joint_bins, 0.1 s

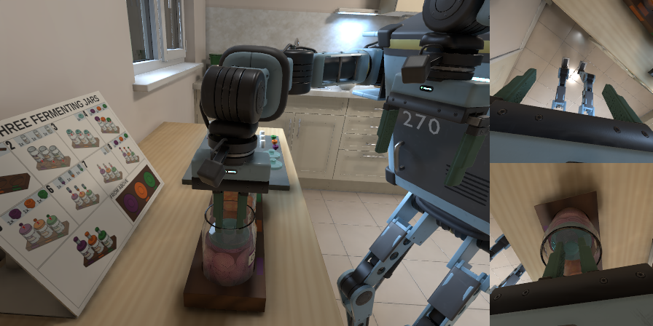R joints 110 -4 -89 47 87 -89 -16, 601 18 124, 1 0 -100, 92 -40 1, 23. L joints 132 35 -90 129 -71 88 -86, 336 107 244, 0 0 -100, 0 -100 0, 110. Torso joints 439. Base. Camera 725 355 396, -36 -84 -41, -93 37 5

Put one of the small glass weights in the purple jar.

128 128 128 129 128 128 128 83 128 128 128 128 128 128 128 255 128 128 128 128
